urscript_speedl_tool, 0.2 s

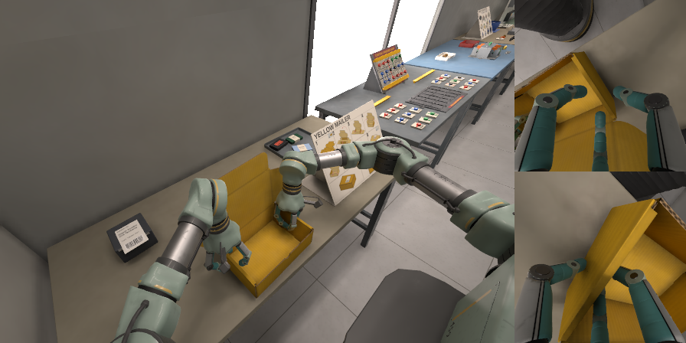R 65 667 501, -8 98 -19, -72 -19 -67, 11, tips 0 -30 145, 5 1 143, -5 2 142. L -109 574 329, 7 100 -1, -74 5 -68, 45, tips 0 31 147, 27 -15 147, -26 -15 146. Base. Camera 703, -4 64 77, 100 6 0

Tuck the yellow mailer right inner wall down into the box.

speedl(in_tool([-0.004, 0.003, -0.005, 0.11, -0.02, 0.01]), a=5) # right
rq_move(234) # right
set_thumb([0.000, -0.076, 0.021]) # right
set_index([0.081, 0.045, 0.051]) # right
set_middle([-0.081, 0.045, 0.050]) # right
speedl(in_tool([0.001, -0.001, 0.001, 0.00, 0.00, 0.00]), a=5) # left
rq_move(174) # left
set_thumb([0.000, 0.000, 0.000]) # left
set_index([0.000, 0.000, 0.000]) # left
set_middle([0.000, 0.000, 0.000]) # left
set_base([0.000, 0.000, 0.00])
